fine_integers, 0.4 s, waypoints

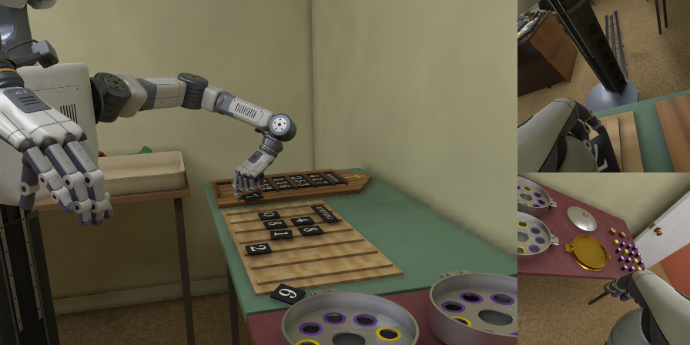R 516 -353 323, 0 0 -100, 100 0 0, 96, tips 15 -12 123, 21 106 124, 4 106 125, -13 107 122, -28 104 102. L 308 513 62, -12 11 -99, 55 83 3, 35, tips 15 -11 124, 15 -78 126, 6 -44 64, -10 -41 58, -21 -41 53. Base. Camera 959 -744 488, -43 87 -25, 90 43 -5
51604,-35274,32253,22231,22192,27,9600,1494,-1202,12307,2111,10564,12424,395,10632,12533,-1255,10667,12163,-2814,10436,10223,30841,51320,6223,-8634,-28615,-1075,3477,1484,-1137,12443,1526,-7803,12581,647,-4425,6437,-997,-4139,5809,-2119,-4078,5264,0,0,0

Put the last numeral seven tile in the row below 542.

51593,-35247,32274,22233,22187,12,9600,1492,-1200,12307,2112,10562,12425,393,10631,12533,-1256,10666,12164,-2815,10434,10224,26077,61368,5305,-12766,-26959,-1121,1977,1593,-1976,12350,1584,-7016,12514,645,-4427,6427,-1046,-4096,5852,-2072,-4076,5267,-3,-11,3
